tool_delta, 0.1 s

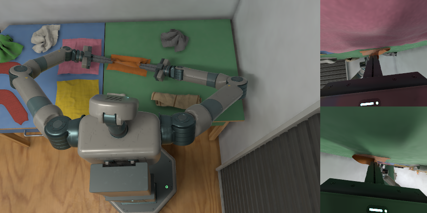R -100 1504 799, -86 35 36, -38 1 -92, 2. L -290 1502 833, 94 35 2, -2 0 100, 2. Base. Camera 2357, 1 94 34, 100 -1 0

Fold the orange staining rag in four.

R501501499497501499499 L501499500503500501498 B500500500
